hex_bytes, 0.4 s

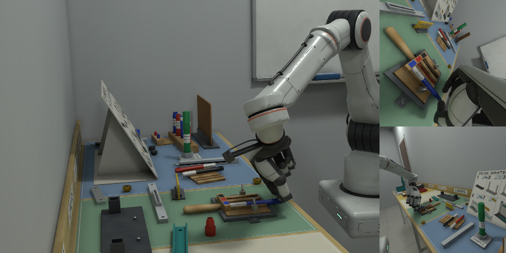R 214 453 1219, 40 92 6, -19 1 98, 12, tips 24 42 154, 25 91 156, 9 61 105, -14 58 92, -30 56 84. Base. Camera 483, -1 21 98, 100 3 0

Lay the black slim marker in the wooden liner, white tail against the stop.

7BFAFA5EB72D8FF7C6E8C800800800800800800800800800800800800800800800800800800
